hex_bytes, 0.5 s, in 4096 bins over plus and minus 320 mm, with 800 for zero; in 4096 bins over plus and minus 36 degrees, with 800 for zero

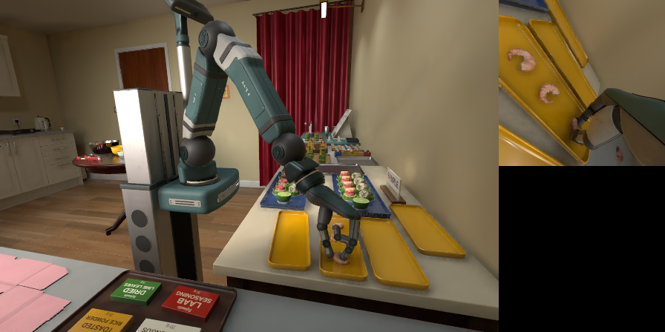R 168 294 448, -13 94 -31, 93 0 -37, 3, tips 15 35 124, 16 61 125, 7 44 69. Base. Camera 314, -1 23 97, 100 4 0

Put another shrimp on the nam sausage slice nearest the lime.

80A7FC7FF6D654D5ABFF1800800800800800800800800800800800800
